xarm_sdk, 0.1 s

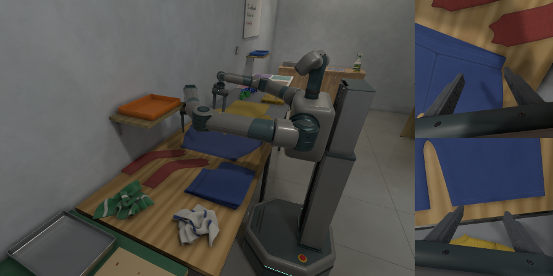R 668 -432 864, 3 11 -99, 95 -32 -1, 83. L 704 12 871, 4 1 -100, 90 43 4, 83. Base. Camera 144 1107 1479, 33 -81 -48, -93 -37 -1
right.set_servo_cartesian([668.4, -432.4, 864.3, -179.7, -6.3, 71.1])
right.set_gripper_position(551)
left.set_servo_cartesian([703.7, 12.2, 871.0, 177.9, 0.5, 115.5])
left.set_gripper_position(551)
base.move(0.0, 0.0, 0.0)

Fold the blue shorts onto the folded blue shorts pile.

right.set_servo_cartesian([700.7, -429.1, 863.3, -180.0, -7.4, 60.1])
right.set_gripper_position(531)
left.set_servo_cartesian([715.1, 17.1, 863.5, 180.1, -0.2, 108.5])
left.set_gripper_position(531)
